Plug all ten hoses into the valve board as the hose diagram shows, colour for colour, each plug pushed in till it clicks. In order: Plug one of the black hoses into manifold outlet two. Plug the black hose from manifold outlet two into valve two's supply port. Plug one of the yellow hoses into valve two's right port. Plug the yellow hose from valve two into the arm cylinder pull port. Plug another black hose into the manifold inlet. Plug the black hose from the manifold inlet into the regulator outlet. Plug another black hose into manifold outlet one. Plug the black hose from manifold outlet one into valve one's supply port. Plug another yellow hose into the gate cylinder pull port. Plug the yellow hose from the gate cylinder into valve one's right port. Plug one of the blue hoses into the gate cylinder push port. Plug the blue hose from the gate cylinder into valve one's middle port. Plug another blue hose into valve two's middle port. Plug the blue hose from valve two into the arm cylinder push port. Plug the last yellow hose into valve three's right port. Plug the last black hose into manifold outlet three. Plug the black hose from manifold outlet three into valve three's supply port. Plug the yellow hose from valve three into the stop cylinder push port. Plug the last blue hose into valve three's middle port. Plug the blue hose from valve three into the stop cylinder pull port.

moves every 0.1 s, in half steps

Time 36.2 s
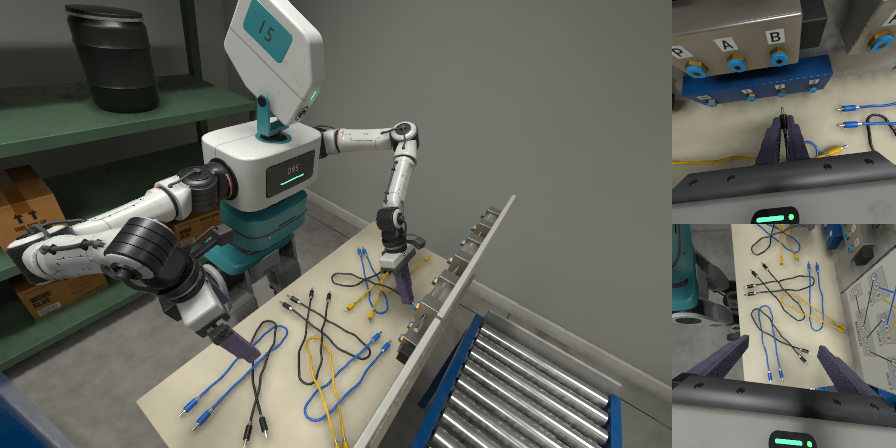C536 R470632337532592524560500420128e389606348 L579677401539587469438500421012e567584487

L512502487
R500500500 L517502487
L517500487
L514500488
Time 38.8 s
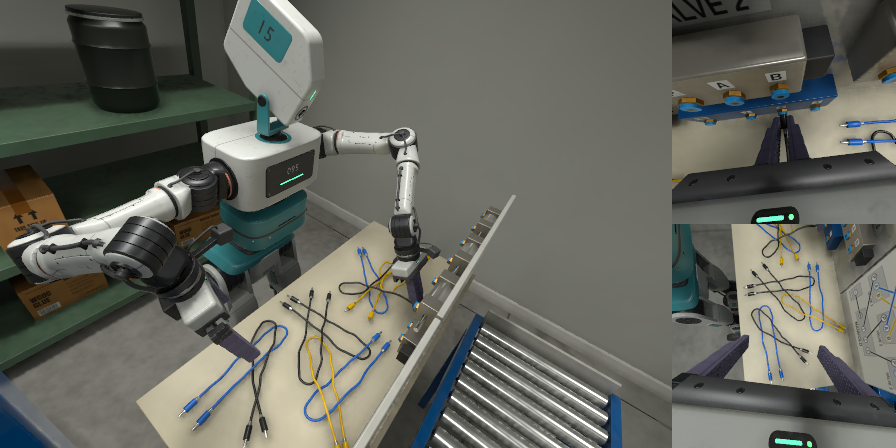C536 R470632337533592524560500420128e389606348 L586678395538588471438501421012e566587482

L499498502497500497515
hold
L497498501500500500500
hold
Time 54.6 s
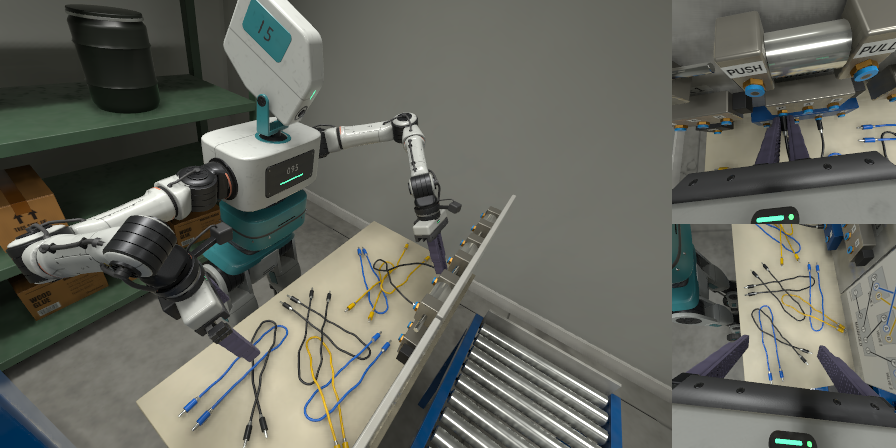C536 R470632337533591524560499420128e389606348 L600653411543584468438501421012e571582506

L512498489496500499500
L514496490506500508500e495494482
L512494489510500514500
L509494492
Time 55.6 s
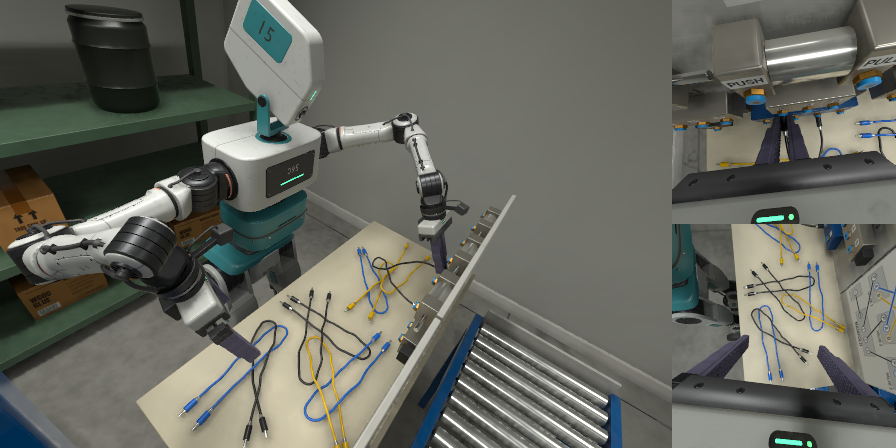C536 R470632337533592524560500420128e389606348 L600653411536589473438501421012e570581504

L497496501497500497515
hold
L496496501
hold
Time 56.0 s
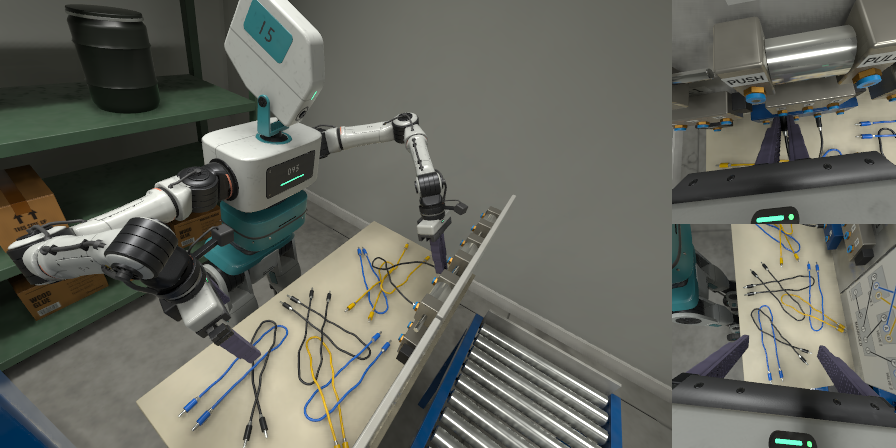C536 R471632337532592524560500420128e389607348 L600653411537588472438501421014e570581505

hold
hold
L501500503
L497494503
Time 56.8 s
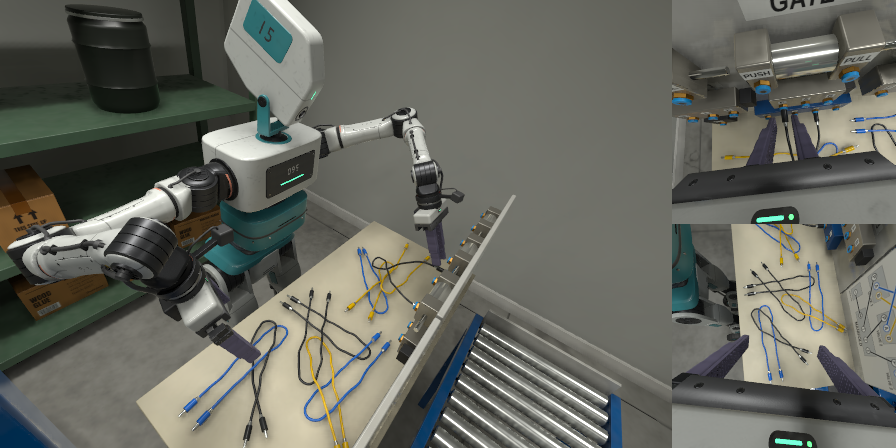C536 R470632337532592524560500420128e389606348 L596645415538588472440501420027e569577509

L472474569500470500506e487468540
L482500582499456497500e490480537
L492522592499444497500e493490527
L500536592501440498500e496496518
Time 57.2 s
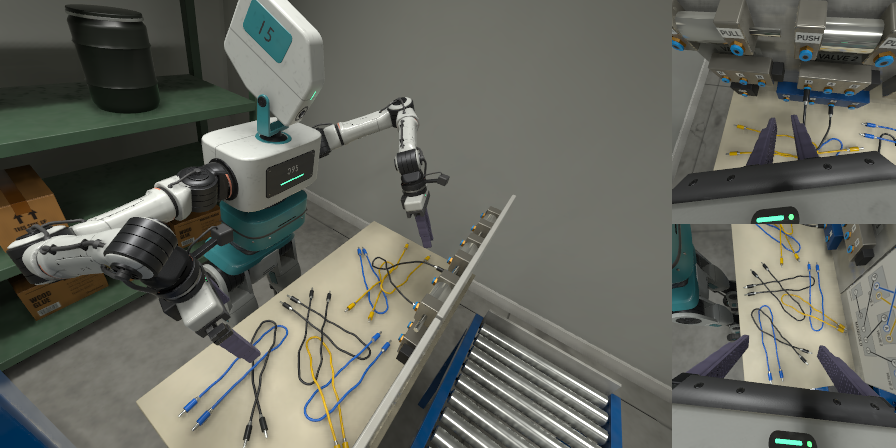C536 R470632337532592524560500420128e389607348 L591644433546587484467500405033e567572518

L507538588501440498500e499500508
L513542584501440496500
L517546577501440496500
L526550569501440496500
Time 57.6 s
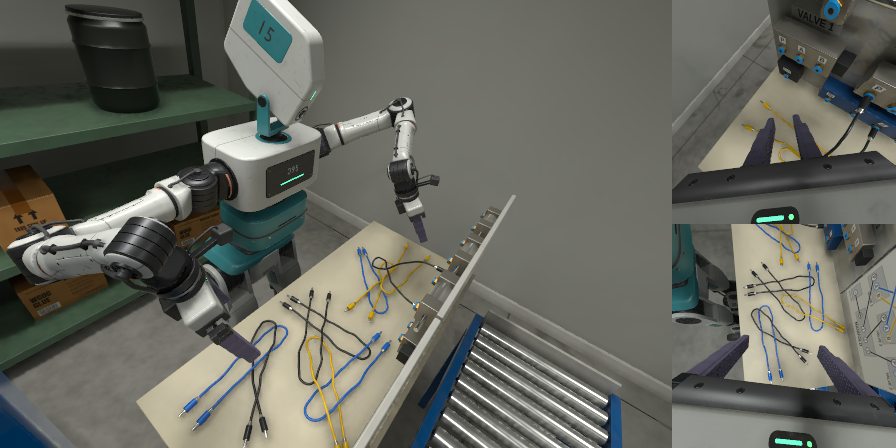C536 R470632337533592524560500420128e389606348 L594653451551586506513500401033e568574519

L537550560501440496500
L552552548503440497500
L564554537503442497500e520550464
L565552525501448496500
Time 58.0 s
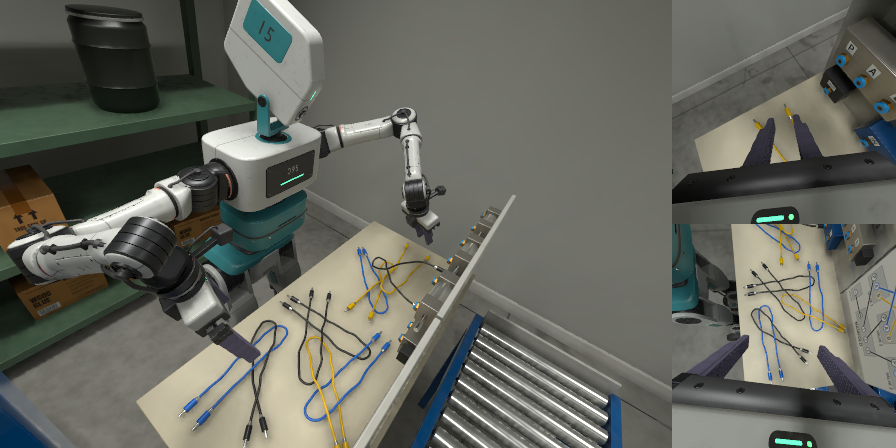C536 R470632337533592524560500420128e389606348 L605664463544584530555501417033e571582513

L560546517501456498500
L541530509501470498500
L522516503501486498500
L510506501499496497500
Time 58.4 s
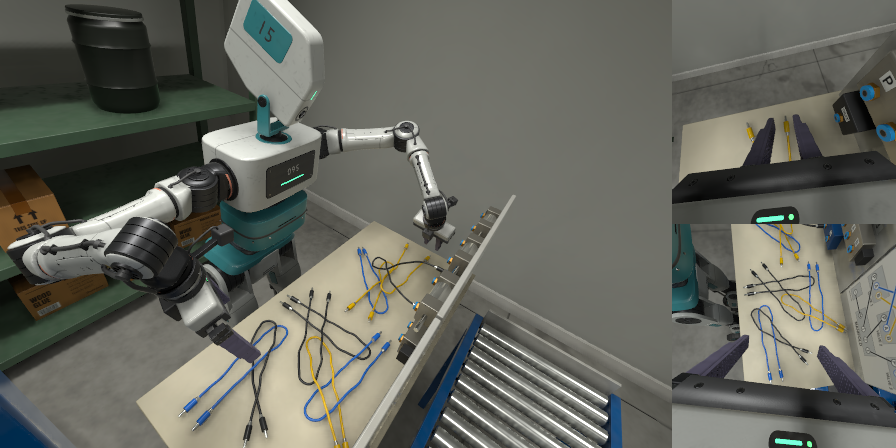C536 R470632337532592524560500420128e389607348 L614672465536584541574501433033e573589506

hold
L501500498500500500500
hold
hold
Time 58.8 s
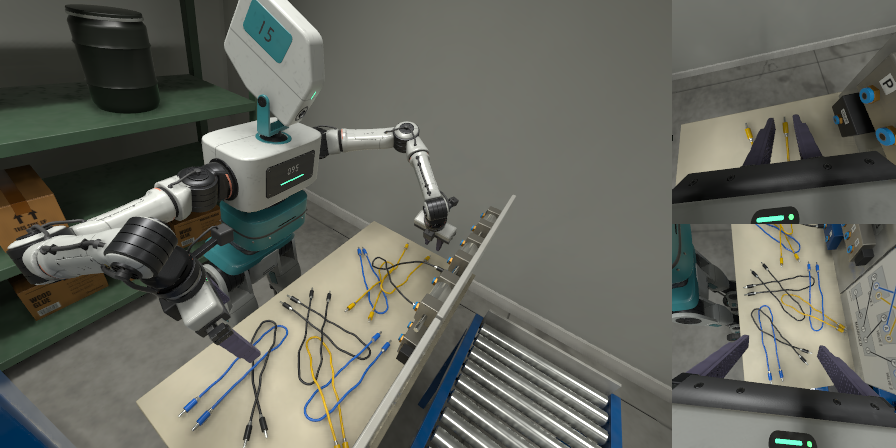C536 R470632337532592524560500420128e389607348 L615672465536584541575500433033e573589506

L500512500498502499500
L499528502497504501500
L499548504497504503500
L499562502496504505500e509540511
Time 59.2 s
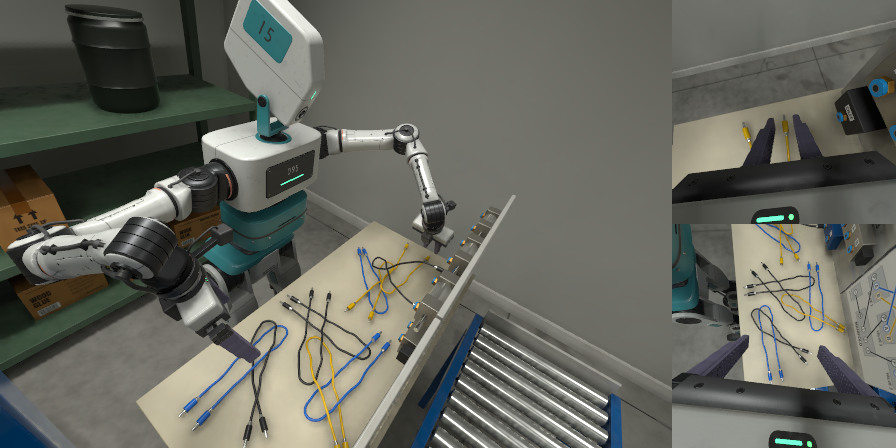C536 R470632337533592524560500420128e389607348 L615678466536585539573500432033e574592507

L499560502497504503500e508542507
L499548502
L500532500
L501518498
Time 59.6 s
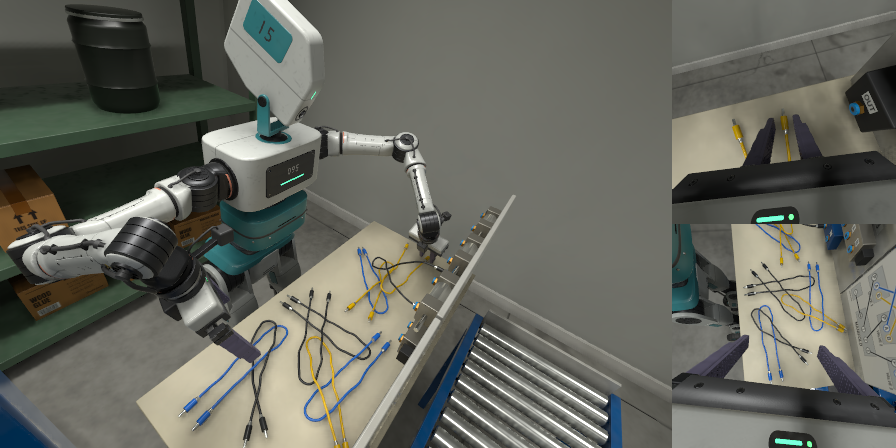C536 R470632337532592524560500420128e389606348 L614689466536585538572500431033e575599507

L501508498
hold
hold
L500500500500500500466
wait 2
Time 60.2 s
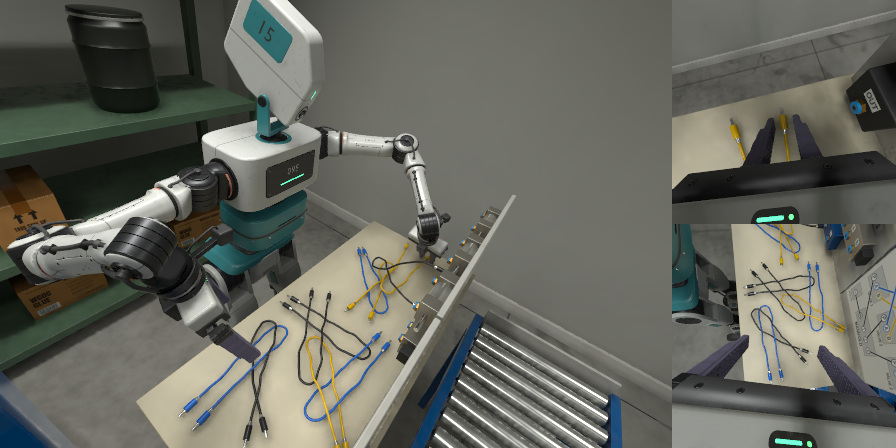C536 R470632337533592524560500420128e389606348 L615690466536586537572500431033e575600507

hold
hold
hold
L500494500
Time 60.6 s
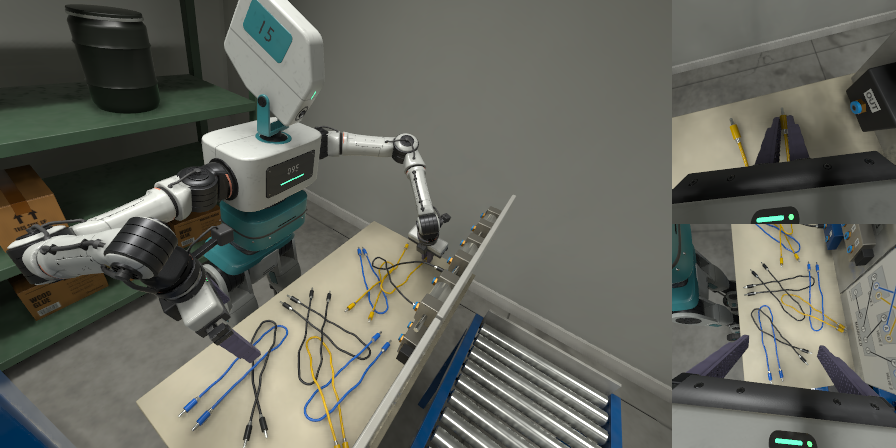C536 R470632337532592524560500420128e389606348 L615690466536585537572500431012e575600507

L500486500
L500468500
L500448500
L499444502
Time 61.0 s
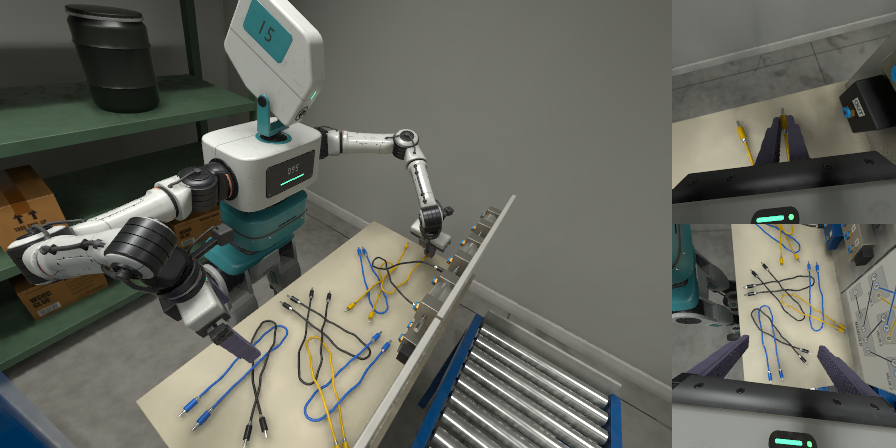C536 R470632337532592524560500420128e389606348 L615681466536586537572500430012e575597508

L499460502
L500480500
L500494500500500500500
hold
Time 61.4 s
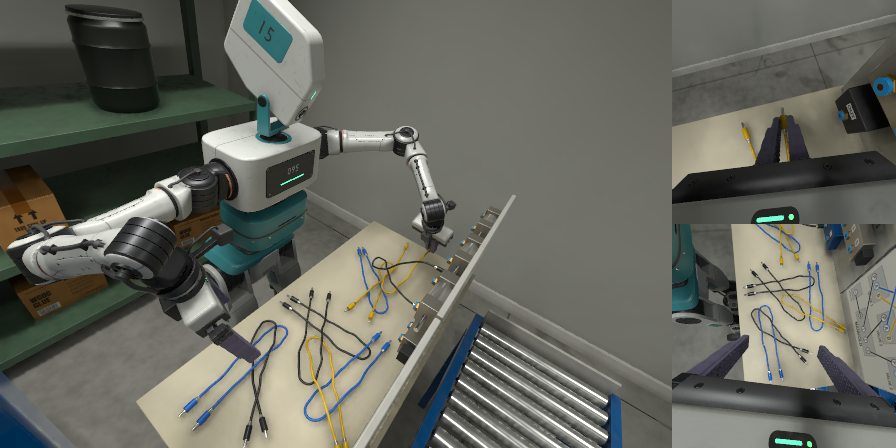C536 R470632337532592524560500420128e389606348 L615677466536586537572500430012e574594510

L500500500
hold
L499496497500504500500
L495488496500508500500e498486508
L487468494499520502500e496474520
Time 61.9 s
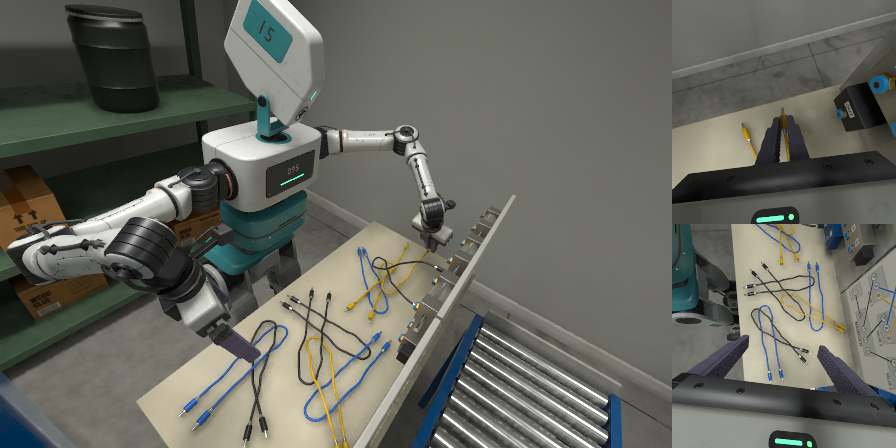C536 R470632337533592524560500420128e389606348 L614676465537586536570500428012e574593511

L478442489499538502500e492464537
L472422483500550500500e487458553
L466410481500558500500e483456560
L463404478501562503500e480458563
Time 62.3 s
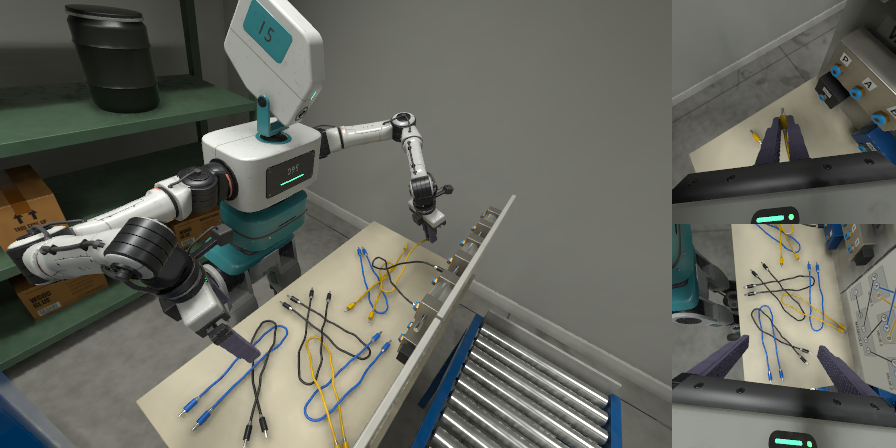C536 R470632337532592524560500420128e389607348 L608660462548586520539499408012e571584522

L463404478501564503500
L461406477499564502500
L455408475499564502500
L450410473502564501500
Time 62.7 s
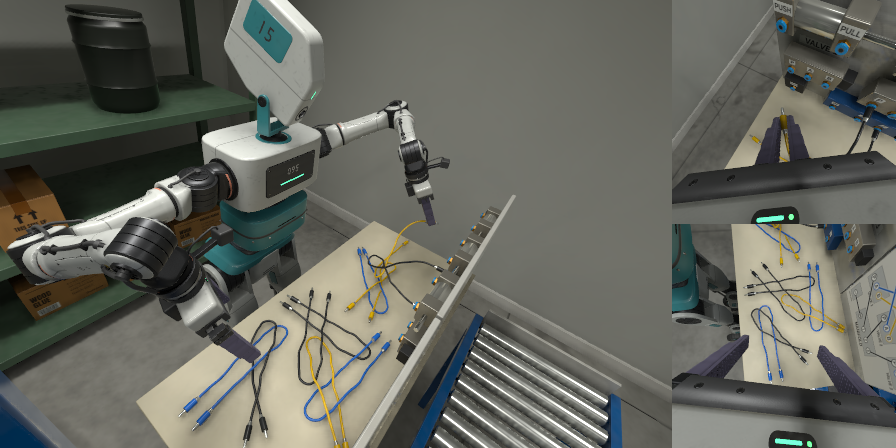C536 R470632337533591524560500420128e389606348 L599639457550586495491499400012e567579535

L445416470502564501500e479484539
L439418468500564500500e481484534
L437418467499564502500e486490525
L436420469501564503500e489490515
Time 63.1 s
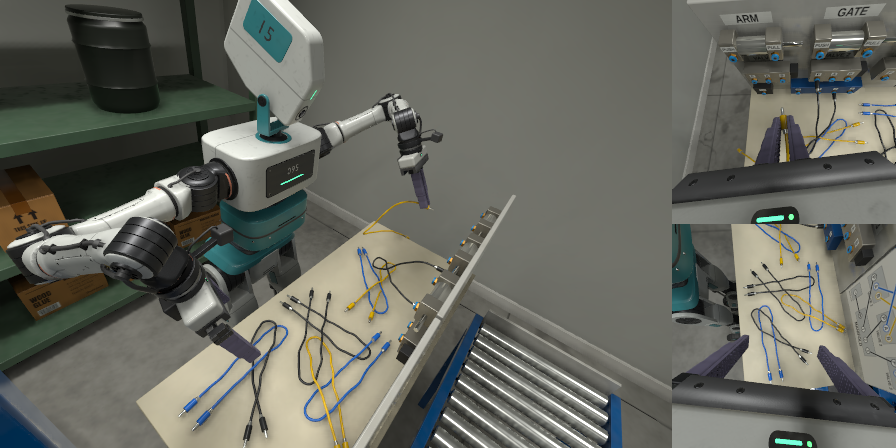C536 R470632337533591524560500420128e389606348 L586620450542586472445500417012e563576543

L435420467499564502500e491490508
L435420467500564500500e494486498
L434420469500566500500e498484487
L436426469500562500500e499482477
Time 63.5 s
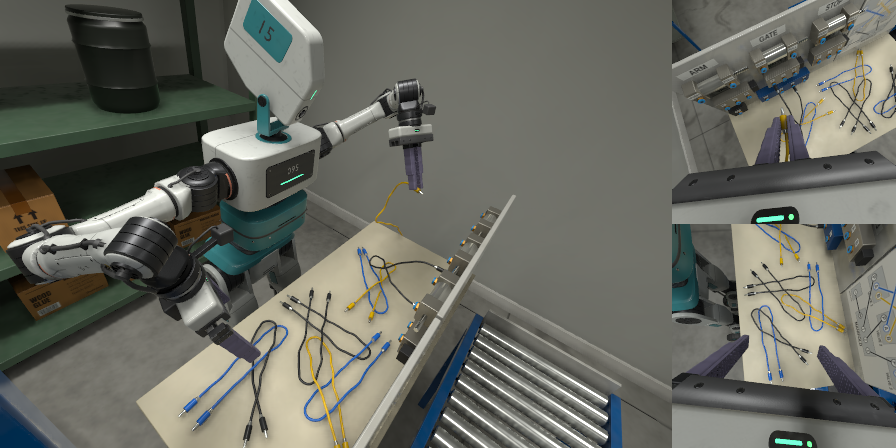C536 R470632337533592524560500420128e389606348 L571602443523586455412500453012e561573542

L441436467500554500500e502480469
L456468461500536500500e503482463
L478516451500508500500
L499560443500482500500
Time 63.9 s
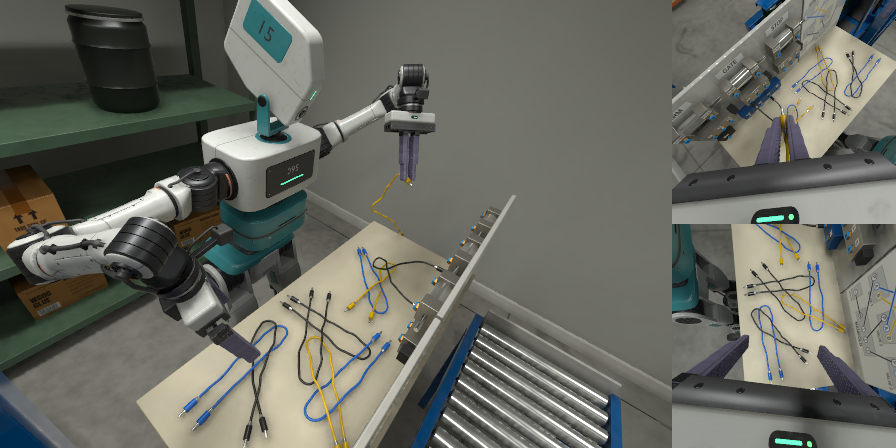C536 R470632337532592524560500420128e389606348 L562596434511587451403500477012e562569535

L515588440500464500500
L519604439500458500500e508494448
L521610440500456500500e507492437
L521610442498456499500e507496427
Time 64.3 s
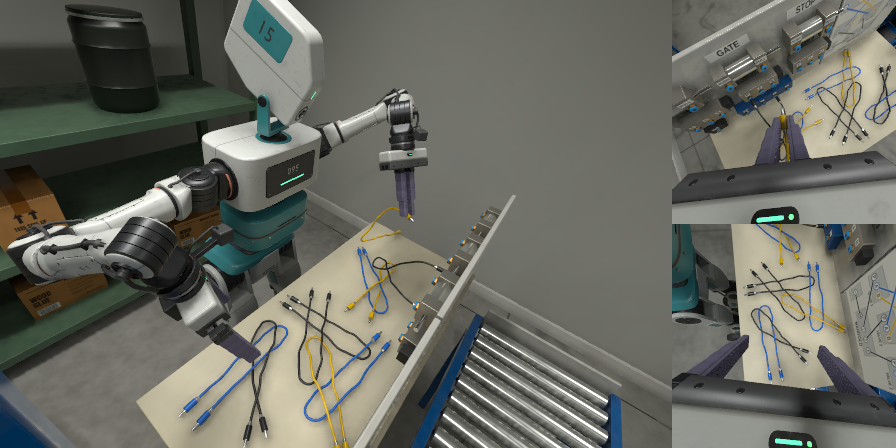C536 R470632337532592524560500420128e389606348 L566617420524587457413500450012e564568523

L518610443498458499500e506504416
L522608444498462499500e505512411
L528604446500464500500e504520409
L537588445500472500500e501528416
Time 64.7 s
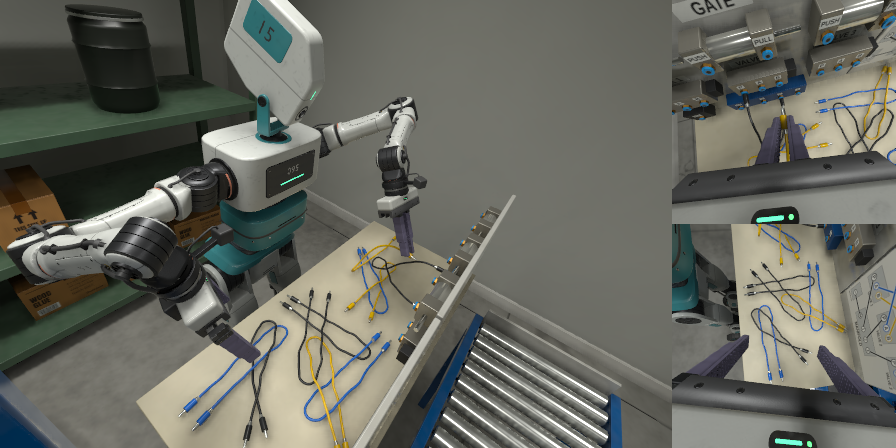C536 R470632337532592524560500420128e389606348 L570641408536587466432500427012e565570503

L547566444498482499500e502534434
L548542456e503530457
L536522474
L521508486499498497500
